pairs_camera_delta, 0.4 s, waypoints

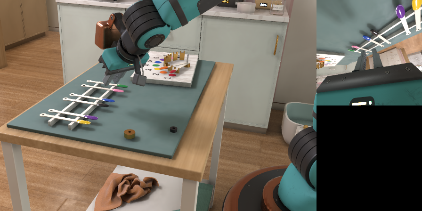R -124 -69 908, -44 47 76, -77 25 -59, 19. Camera 1138, 4 -91 -42

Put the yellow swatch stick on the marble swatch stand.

position x=-60 y=+53 z=-90 rotation rx=+1.4 ry=-26.1 rz=-11.3
